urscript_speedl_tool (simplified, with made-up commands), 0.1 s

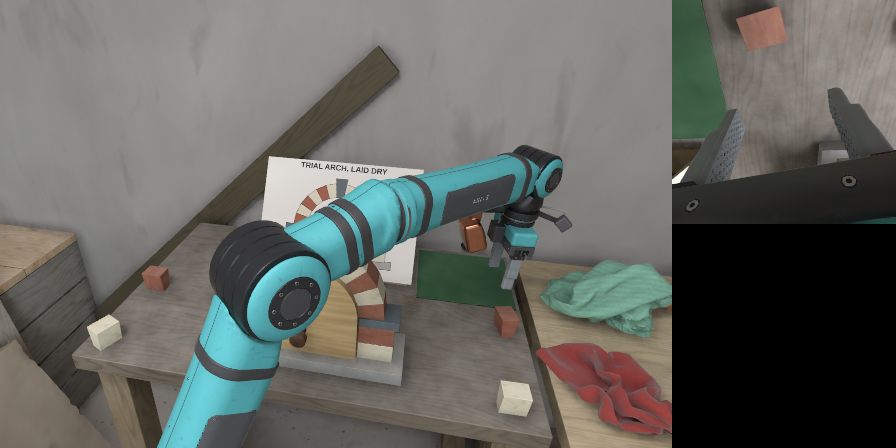R 354 526 775, -7 100 -1, 1 0 -100, 70. Base. Camera 696, 1 48 88, 100 -2 0

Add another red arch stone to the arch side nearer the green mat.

speedl(in_tool([0.083, -0.022, 0.182, 0.00, 0.12, -0.04]), a=5)
rq_move(93)
set_base([0.000, 0.000, 0.00])
